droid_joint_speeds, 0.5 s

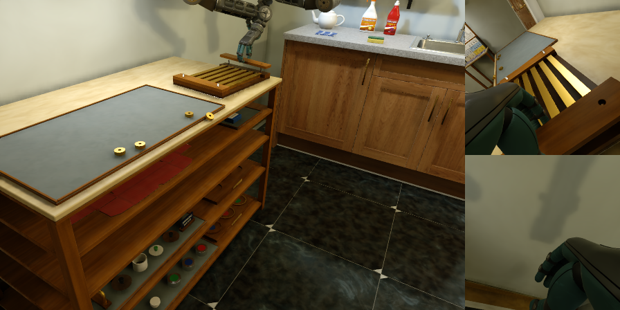R joints -31 16 3 126 11 -58 8, 364 -292 974, 0 0 -100, 100 0 0, 26, tips 15 27 124, 24 67 125, 6 67 125, -10 40 66. L joints 40 4 -124 104 -124 106 46, 63 64 899, 3 2 -100, 20 -98 -1, 46, tips 15 -8 125, 24 -70 126, 6 -69 125, -10 -43 56. Torso joints 580. Base. Camera -1086 1220 1295, 62 -60 -50, -67 -74 5

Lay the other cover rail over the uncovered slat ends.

[0.00, 0.00, 0.00, 0.00, 0.00, 0.00, 0.00, 0.73, 0.000, 0.000, 0.000, 0.000, 0.000, 0.000, 0.000, 0.000, 0.000, 0.000, 0.000, 0.000, 0.00, 0.01, 0.00, -0.05, 0.02, -0.05, -0.09, 0.67, 0.000, 0.000, 0.000, 0.000, 0.000, 0.000, 0.000, 0.000, 0.000, 0.000, 0.000, 0.000, 0.000, 0.000, 0.000, 0.000]
